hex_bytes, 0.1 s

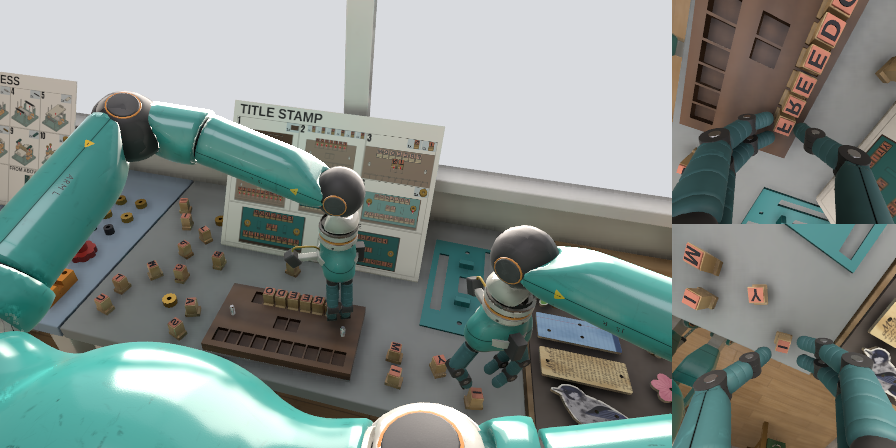R 218 585 380, 0 100 0, 96 0 27, 27, tips 0 -23 146, 12 22 147, -12 22 147. L 7 603 535, -1 100 1, -13 -1 99, 21, tips 0 19 145, 12 -19 146, -12 -18 146. Base. Camera 1451, 1 63 78, 100 -1 0

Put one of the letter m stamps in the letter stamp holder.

800800800800800800C7C80080080080080080080080080084F8217427FF7FE871CCF80082F7FF8007D88048007CF801800800800
